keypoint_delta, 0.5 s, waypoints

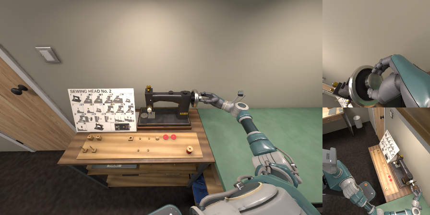R 254 437 542, -100 0 -1, -1 8 100, 38, tips 15 21 124, 25 73 126, 7 75 126, -10 40 61, -21 39 55. Base. Head -21 44. Camera 653, 0 69 72, 100 0 0

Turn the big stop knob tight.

R498502502499467538500532463t502520496i498489497m499487497r500501495l500501497 B500500500
